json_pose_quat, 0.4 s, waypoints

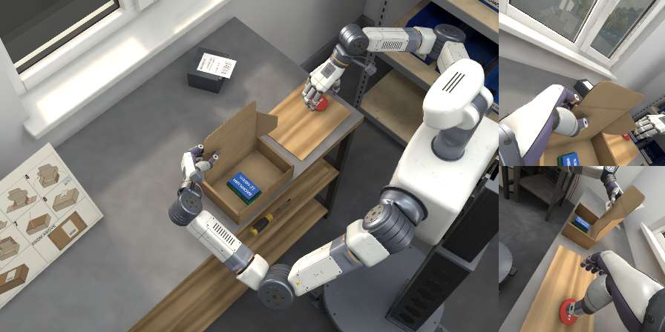R 461 -171 922, -1 0 -100, 31 95 0, 81, tips 15 -1 124, 21 95 126, 4 95 125, -12 95 122, -27 92 108. L 598 219 994, -21 -92 -34, -98 22 0, 4, tips 14 -39 124, 20 -58 125, 5 -58 125, -12 -63 121, -28 -59 109. Base. Camera 8 929 2538, 27 -41 -87, -82 -57 1
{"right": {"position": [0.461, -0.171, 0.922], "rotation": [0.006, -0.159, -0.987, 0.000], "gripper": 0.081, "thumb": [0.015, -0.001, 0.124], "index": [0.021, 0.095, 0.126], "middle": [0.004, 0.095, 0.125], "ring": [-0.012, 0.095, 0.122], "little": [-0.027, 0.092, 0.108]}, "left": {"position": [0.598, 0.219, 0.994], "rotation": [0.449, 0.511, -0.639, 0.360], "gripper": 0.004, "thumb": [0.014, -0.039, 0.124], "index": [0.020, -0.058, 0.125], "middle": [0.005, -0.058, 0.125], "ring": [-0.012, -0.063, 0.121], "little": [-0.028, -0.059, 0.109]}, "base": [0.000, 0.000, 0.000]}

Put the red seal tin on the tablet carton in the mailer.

{"right": {"position": [0.477, -0.214, 0.889], "rotation": [0.001, -0.171, -0.985, -0.001], "thumb": [0.015, -0.001, 0.125], "little": [-0.028, 0.096, 0.106]}, "left": {"position": [0.598, 0.219, 0.993], "gripper": 0.000, "thumb": [0.014, -0.052, 0.119], "index": [0.021, -0.050, 0.122], "middle": [0.004, -0.052, 0.123]}}
